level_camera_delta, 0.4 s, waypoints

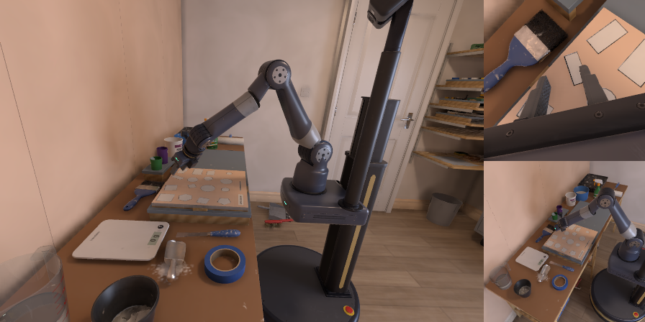R -242 365 861, -50 77 40, 55 -7 83, 42. Base. Camera 484, 2 34 94, 100 -7 0

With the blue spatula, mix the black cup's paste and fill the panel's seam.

R570510430493479485500 B500500500
